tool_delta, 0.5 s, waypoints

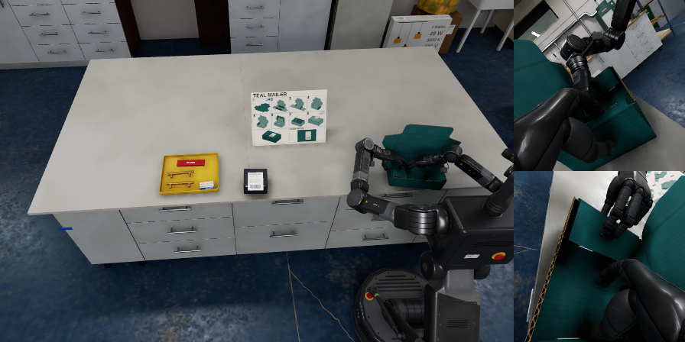R 850 1449 1215, -1 100 1, -89 -1 45, 66, tips 14 3 124, 23 84 125, 7 85 125, -10 41 65, -22 39 59. L 715 1403 1212, 43 90 -5, -90 43 10, 44, tips 16 -18 125, 23 -77 125, 6 -78 126, -10 -41 66, -21 -39 60. Base. Camera 1466, 0 76 65, 100 0 0

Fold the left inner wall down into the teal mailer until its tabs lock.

R502496517501501500498t501504501i501503500m500502501r500500499l500500500 L500515519484501502502t499502500i501500500m500500499r500500500l500500499 B500500500
